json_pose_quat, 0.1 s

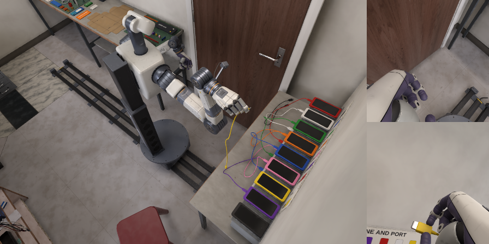R 133 -710 1337, 28 -67 -68, -21 -74 64, 5, tips 18 32 107, 18 59 108, 7 45 65, -10 42 57, -22 41 52. L 365 63 841, -51 -44 -74, -86 21 46, 14, tips 17 -26 106, 17 -67 108, 7 -43 74, -10 -40 66, -21 -39 60. Base. Camera -317 -1032 2104, 26 48 -84, 79 -60 -10
{"right": {"position": [0.133, -0.710, 1.337], "rotation": [0.359, 0.916, -0.045, 0.171], "gripper": 0.005, "thumb": [0.018, 0.032, 0.107], "index": [0.018, 0.059, 0.108], "middle": [0.007, 0.045, 0.065], "ring": [-0.010, 0.042, 0.057], "little": [-0.022, 0.041, 0.052]}, "left": {"position": [0.365, 0.063, 0.841], "rotation": [0.359, 0.630, -0.689, -0.009], "gripper": 0.014, "thumb": [0.017, -0.026, 0.106], "index": [0.017, -0.067, 0.108], "middle": [0.007, -0.043, 0.074], "ring": [-0.010, -0.040, 0.066], "little": [-0.021, -0.039, 0.060]}, "base": [0.000, 0.000, 0.000]}

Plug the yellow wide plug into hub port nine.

{"right": {"gripper": 0.000, "thumb": [0.018, 0.035, 0.105], "index": [0.019, 0.055, 0.106], "ring": [-0.011, 0.042, 0.057], "little": [-0.021, 0.041, 0.052]}, "left": {"gripper": 0.015, "thumb": [0.017, -0.026, 0.107], "middle": [0.007, -0.043, 0.075], "little": [-0.021, -0.039, 0.059]}}
